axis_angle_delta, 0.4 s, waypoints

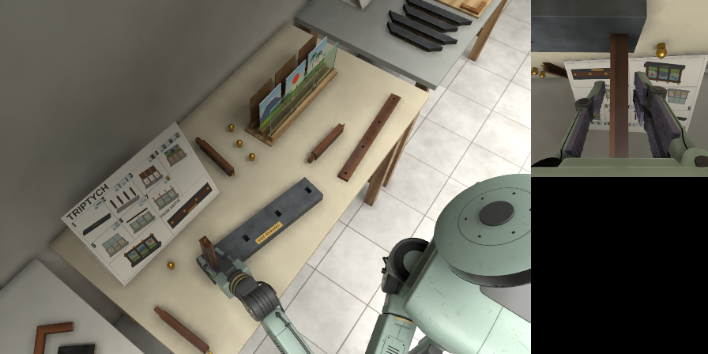R 693 249 110, 85 -19 -49, 22 98 0, 38. Base. Camera 271 558 1360, 32 -42 -85, -80 -60 0

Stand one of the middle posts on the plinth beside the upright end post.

position: -0.6 0.2 0.2; gripper: 4.0
base: 0.0 0.0 0.0
